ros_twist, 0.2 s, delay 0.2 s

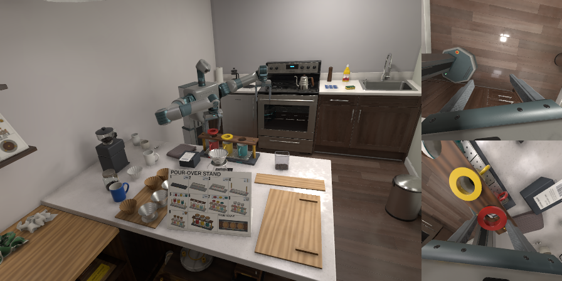R 429 -267 207, -31 14 -94, -42 -91 1, 83. L 401 402 247, 0 0 -100, 75 66 0, 104. Base. Camera 1628 -1340 923, -67 59 -45, 69 72 -10

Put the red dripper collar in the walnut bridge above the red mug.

right_twist: {linear: {x: 0.000, y: -0.001, z: -0.002}, angular: {x: 0.00, y: 0.00, z: 0.00}}
right_gripper: {position: 0.073}
left_twist: {linear: {x: 0.000, y: 0.000, z: 0.000}, angular: {x: 0.00, y: 0.00, z: 0.00}}
left_gripper: {position: 0.104}
cmd_vel: {linear: {x: 0.000, y: 0.000}, angular: {z: 0.00}}
